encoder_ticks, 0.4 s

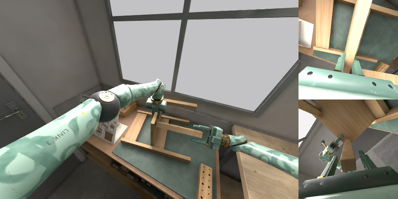R joints 48 55 -80 72 -18 74 -25, 465 -224 262, 23 97 0, -54 13 -84, 66. L joints 91 -12 -117 31 -94 88 2, 572 -11 271, 2 0 -100, -23 -97 0, 20. Torso joints 452. Base. Head 3 36. Camera 119 5 735, 80 5 -59, 6 -100 0
2600,2676,1134,2871,1846,2888,1762,66,3088,1913,713,2406,982,3052,2067,20,452,0,0,2048,2087,2462

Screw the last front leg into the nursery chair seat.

2677,2677,1005,2867,1931,2897,2319,66,3085,1909,711,2397,981,3053,2061,0,452,0,0,2048,2087,2462
